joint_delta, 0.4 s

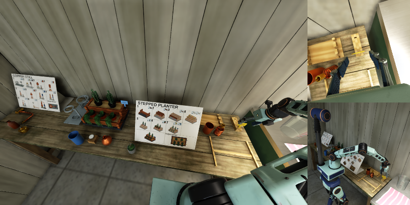R joints 69 58 38 79 -28 38 -30, 532 -426 123, 34 0 -94, 1 -100 0, 78. Torso joints 421. Base. Camera 0 147 760, 70 11 -71, 15 -99 0

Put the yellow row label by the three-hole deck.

R475542488464492492493500 B500500500
